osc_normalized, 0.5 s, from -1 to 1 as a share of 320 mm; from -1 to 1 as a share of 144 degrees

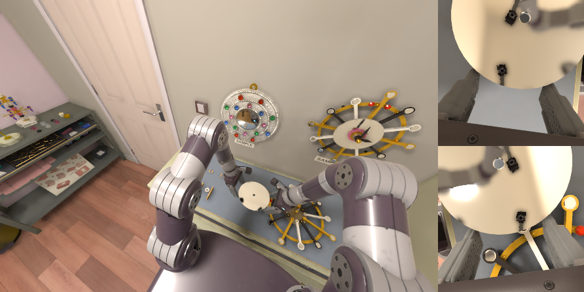R 395 -64 914, 3 42 -91, 100 -9 0, 75. L 410 97 913, -3 -41 -91, -100 9 0, 75. Base. Camera 17 34 1610, 64 29 -71, 41 -91 0

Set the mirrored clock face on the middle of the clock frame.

[0.062, -0.312, 0.001, 0.001, 0.000, 0.008, -0.59, 0.049, -0.312, 0.001, 0.001, -0.001, 0.008, -0.59, 0.000, 0.000, 0.000]
